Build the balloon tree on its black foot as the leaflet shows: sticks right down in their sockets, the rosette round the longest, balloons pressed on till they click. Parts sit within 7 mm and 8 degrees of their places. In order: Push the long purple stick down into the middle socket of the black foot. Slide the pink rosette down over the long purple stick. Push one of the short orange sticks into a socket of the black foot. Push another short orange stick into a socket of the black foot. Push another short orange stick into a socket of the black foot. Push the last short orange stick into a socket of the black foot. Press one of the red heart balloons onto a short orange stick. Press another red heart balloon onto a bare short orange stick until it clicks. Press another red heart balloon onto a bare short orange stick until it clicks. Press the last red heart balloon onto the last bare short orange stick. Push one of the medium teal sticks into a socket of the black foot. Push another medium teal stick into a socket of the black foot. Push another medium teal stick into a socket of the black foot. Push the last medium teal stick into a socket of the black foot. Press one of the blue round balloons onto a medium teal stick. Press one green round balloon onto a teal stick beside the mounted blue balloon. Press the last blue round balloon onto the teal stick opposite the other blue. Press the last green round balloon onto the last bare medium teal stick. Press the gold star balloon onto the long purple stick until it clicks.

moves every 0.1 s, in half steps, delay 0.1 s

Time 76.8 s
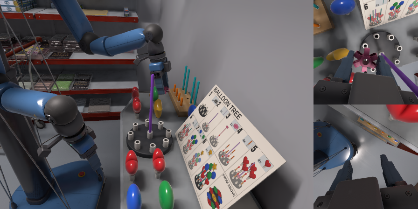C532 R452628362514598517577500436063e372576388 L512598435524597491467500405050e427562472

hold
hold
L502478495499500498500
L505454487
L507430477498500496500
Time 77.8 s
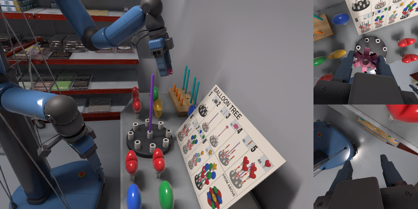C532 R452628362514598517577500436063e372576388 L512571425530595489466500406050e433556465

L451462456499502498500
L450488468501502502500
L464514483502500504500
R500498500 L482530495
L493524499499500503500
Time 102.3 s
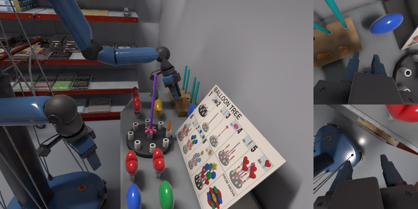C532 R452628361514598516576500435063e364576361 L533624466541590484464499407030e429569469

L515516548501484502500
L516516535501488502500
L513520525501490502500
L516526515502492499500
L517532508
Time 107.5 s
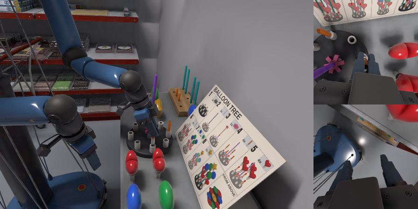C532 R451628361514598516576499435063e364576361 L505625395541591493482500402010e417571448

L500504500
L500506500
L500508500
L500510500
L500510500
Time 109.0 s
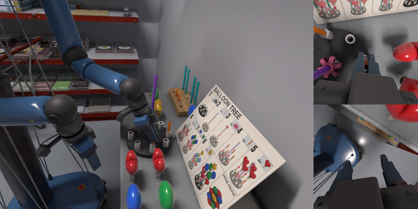C532 R451628361514598516576499435063e364576361 L505632395541591493482500402010e417571447

L500510500
L500510500
L500508500
L500506500
hold
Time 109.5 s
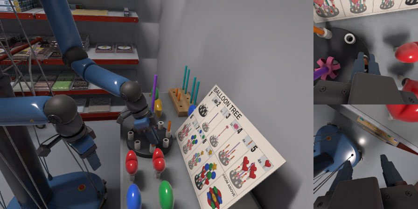C532 R451628361514598516576499435063e364576361 L505635395541591493482500402010e418571447

hold
L500500500500500500519
hold
hold
hold
hold
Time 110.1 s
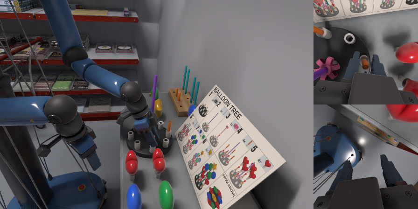C532 R451628361514598516576500435063e364576361 L505635395541591493482500402029e418571447

hold
L498496501
L498484501
L498472501
L498464501
L494464501
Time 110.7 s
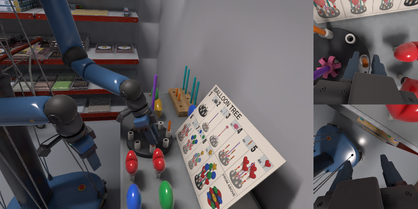C532 R452628361514598516576500435063e364576361 L505632395541591493482500402029e417571447

L485466505
L477470508
L470476516
L464480523501500502500
L459482532
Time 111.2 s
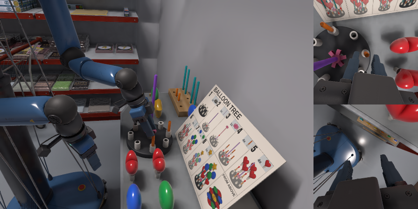C532 R452628361514598516576500435063e364576361 L500623397541591492482500402029e413573450

L460484538499500503500
L464488541
L472492544501498502500
L481494546
L490496546
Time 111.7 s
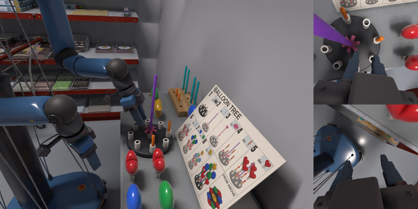C532 R451628361514598516576500435063e364576361 L491619408540592493482500402029e403575458

L500496553
L507496563
L519496575
L527498584
L537498591
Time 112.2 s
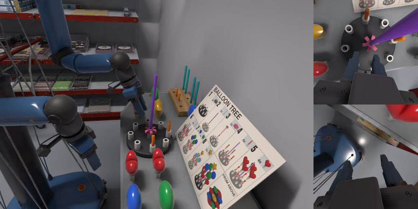C532 R451628361514598516576500435063e364576361 L492618424539592493482500402029e398576463

L544498596
L548498597
L548498597
L548500597
L548500597
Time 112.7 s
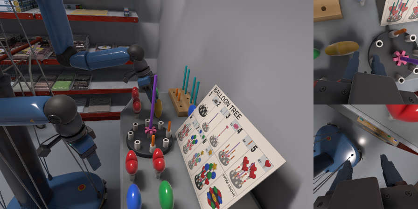C532 R451628361514598516576500435063e364576361 L505618450539592493482500402029e403576464

L547502597
L544506596
L542512597501500497500
L542514597
L542516597
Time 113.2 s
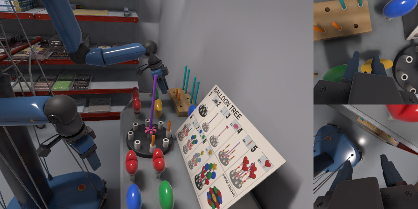C532 R451628361514598516576500435063e364576361 L518620476540591493482500402029e416573469

L539518596
L537520586499500498500
L533520573
L527520556502500499500
L523522540
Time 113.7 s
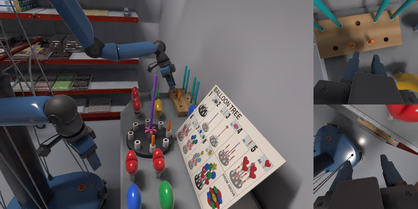C532 R452628361514598516576499435063e364576361 L529625500541591492482499402029e430567479

L521524526
L519528518
L519534509
L519536502
L516534497
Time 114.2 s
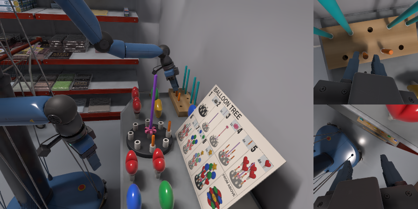C532 R451628361514598516576499435063e364576361 L536633507541591492482500402029e439562484

L514528496
L508516499
hold
hold
hold
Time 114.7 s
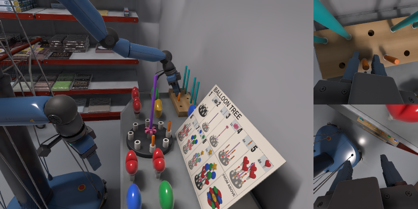C532 R452628361514598516576500435063e364576361 L539639507541591492482500402029e444558485

L498500501499500498470
L500500500
L500500500500500500500
hold
hold
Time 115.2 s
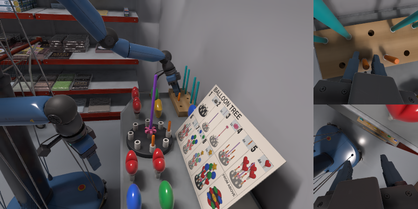C532 R452628361514598516576500435063e364576361 L539639507541591492482500402029e444558485

hold
hold
hold
L500496500
L500480500
L499462498
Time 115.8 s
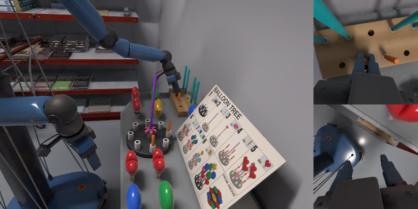C532 R452628361514598516576500435063e364576361 L539639507541591492482500402011e444558485

L498450496
L496446491
L485448472500502500500
L474452448
L466462421500504500500
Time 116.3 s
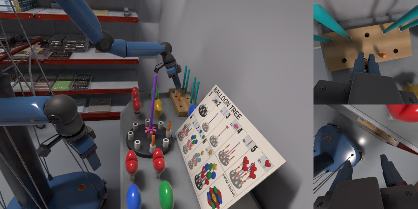C532 R452628361514598516576500435063e364576361 L537626504541591492481500402010e438563482

L463470405499506498500
L463478398499506498500
L464482398499506498500
L466484397
L464486398498504501500
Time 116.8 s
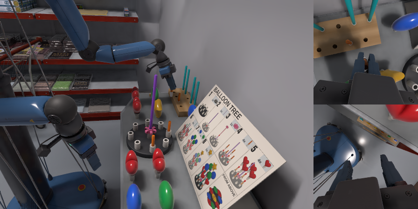C532 R451628361514598516576500435063e364576361 L528618482542590491478501402010e423571471

L461486399498506501500
L455488402499506498500
L448492405499506498500
L439496409498506501500
L436498413499506503500
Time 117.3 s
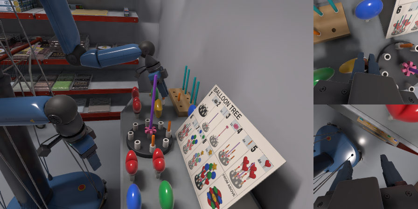C532 R452628361514598516576500435063e364576361 L514615453543590489473501404010e410575465

L434500413499506503500
L434502413
L432504414500506500500
L432506414500506500500
L434510418499506503500
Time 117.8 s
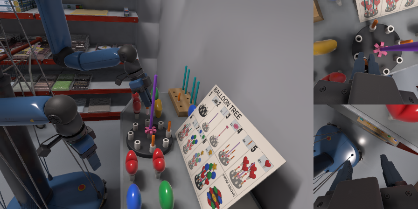C532 R452628361514598516576500435063e364576361 L495615429541590487468500405010e397576464

L444522429
L455534444499504503500
L474542466
L489542485
L497526497
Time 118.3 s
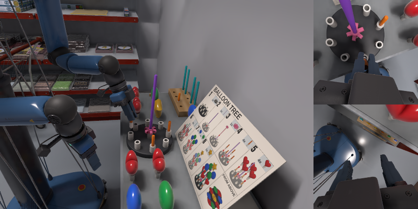C532 R451628361514598516576499435063e364576361 L481622413539591485465500406010e392576466

L500508500
hold
hold
hold
L500502500
L503506501
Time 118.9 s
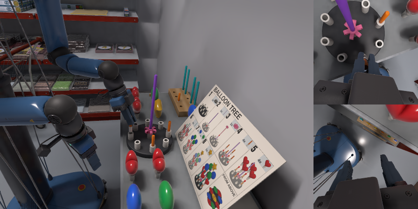C532 R451628361514598516576500435063e364576361 L481625412539591485465500406010e392576466

L503508501
L500508500
L500510500
L500510500
L500508500
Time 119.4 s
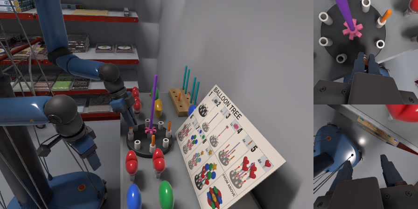C532 R451628361514598516576500435063e364576361 L481628412539591485465500406010e392576466

L500510500
L500512500
L500510500
L500510500
L500510500
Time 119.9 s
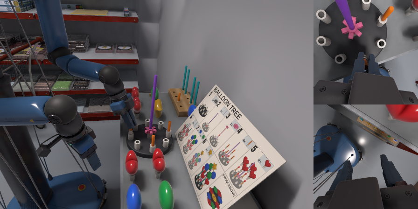C532 R451628361514598516576500435063e364576361 L481630412539591485465500406010e392576466

L500510500
L502510499
L502510499
L502508499
L500510500
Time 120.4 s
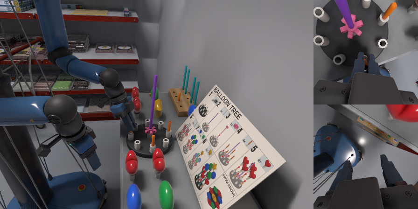C532 R451628361514598516576499435063e364576361 L481633412539591485465500406010e392576466

L500510500
hold
hold
hold
L502500499499500498519
hold
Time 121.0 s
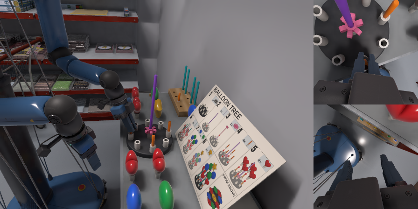C532 R451628361514598516576500435063e364576361 L481635412539591485465500406010e392576466

hold
hold
L500500500
hold
L498492501
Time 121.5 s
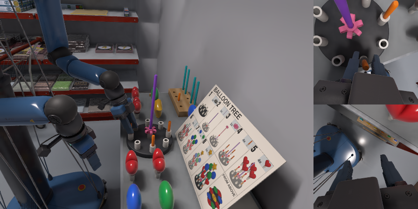C532 R452628361514598516576500435063e364576361 L481635412540591485465500406029e392576466

L498476501
L500466500
L502462499
L507460501
L513462505
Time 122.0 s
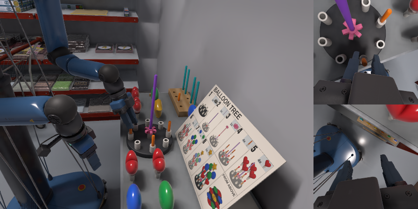C532 R451628361514598516576499435063e364576361 L481627412540591485465500406029e392576466

L518470511
L522476519
L527480530
L530484541
L538490555
